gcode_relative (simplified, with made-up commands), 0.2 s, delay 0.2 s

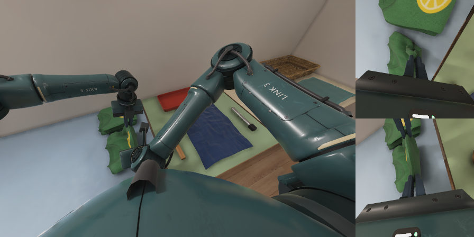R 349 97 89, 60 34 -72, 23 -94 -25, 7. L 488 131 92, -3 25 -97, 24 -94 -25, 7. Base. Head -12 48. Camera 106 -17 509, 65 -14 -74, -21 -98 0

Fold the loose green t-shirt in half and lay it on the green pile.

T1 G91 G1 X-2.5 Y13.5 Z17.9 A0.4 B-0.1 C0.0 S6.3
T2 G91 G1 X-2.5 Y13.8 Z18.0 A0.3 B-0.5 C-0.1 S5.7
